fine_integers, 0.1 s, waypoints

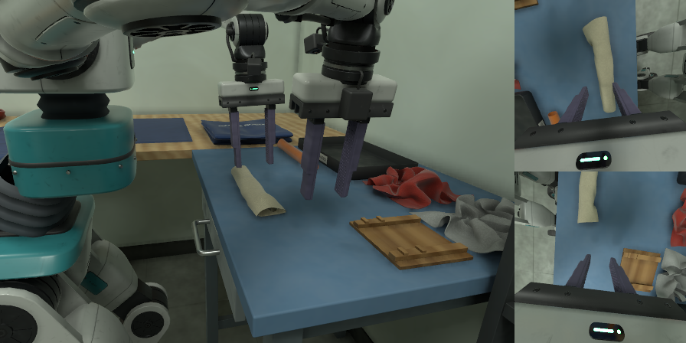R 412 -295 908, 1 17 -99, 100 -5 0, 46. L 380 -44 884, 6 -1 -100, -100 5 -7, 59. Base. Camera 163 -715 1087, 30 90 -31, 95 -31 3
41235,-29469,90808,-21898,-20786,-1871,4596,37965,-4359,88421,-21322,22529,-836,5940,0,0,0

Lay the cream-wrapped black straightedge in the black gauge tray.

42888,-31295,91116,-22014,-20897,-1669,4596,36572,-6795,86959,-21080,22284,-1280,5940,-1,-1,0
